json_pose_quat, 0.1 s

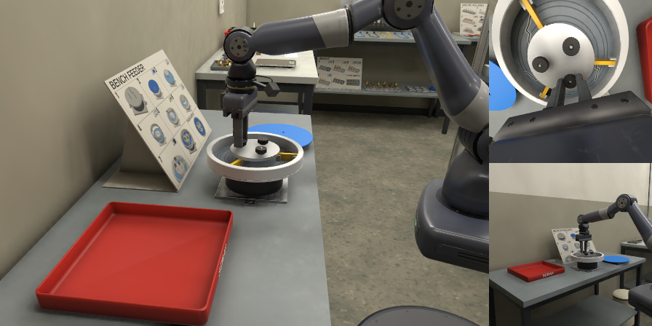R 596 185 119, 0 0 -100, -11 99 0, 24. Camera 216 1001 479, 37 -83 -42, -91 -42 1
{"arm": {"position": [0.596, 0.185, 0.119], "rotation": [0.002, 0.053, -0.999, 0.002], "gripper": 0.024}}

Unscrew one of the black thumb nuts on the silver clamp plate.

{"arm": {"position": [0.597, 0.184, 0.118], "rotation": [0.003, -0.056, -0.998, 0.002], "gripper": 0.039}}
